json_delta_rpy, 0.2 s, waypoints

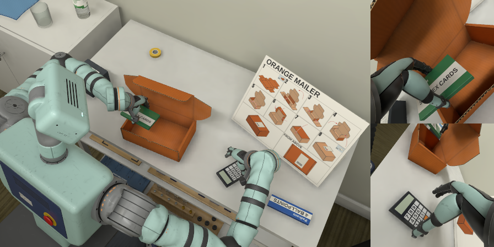R 485 -343 821, 0 1 -100, 38 92 1, 81, tips 13 -10 103, 17 89 104, 3 89 105. L 433 48 876, -6 0 -100, -100 -7 6, 72, tips 13 1 105, 17 -83 106, 3 -83 106. Base. Camera -102 -537 1989, 45 32 -84, 58 -81 0

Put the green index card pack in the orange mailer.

{"right": {"position": {"x": -0.3, "y": -0.3, "z": -0.2}, "rotation": {"roll": 0.1, "pitch": 0.0, "yaw": 0.0}, "grip": 0.99, "thumb": {"thumb_x": 0.0, "thumb_y": -0.3, "thumb_z": 0.2}, "middle": {"middle_x": 0.0, "middle_y": 0.6, "middle_z": -0.1}}, "left": {"position": {"x": 14.8, "y": -50.0, "z": -21.7}, "rotation": {"roll": -0.5, "pitch": -1.0, "yaw": 0.5}, "grip": 0.70, "thumb": {"thumb_x": 0.7, "thumb_y": -15.3, "thumb_z": 0.8}, "index": {"index_x": -0.5, "index_y": 11.2, "index_z": 1.8}, "middle": {"middle_x": 0.2, "middle_y": 4.9, "middle_z": 0.0}}, "base": {"forward": 0.0, "left": -0.1, "turn_left": 0.0}}
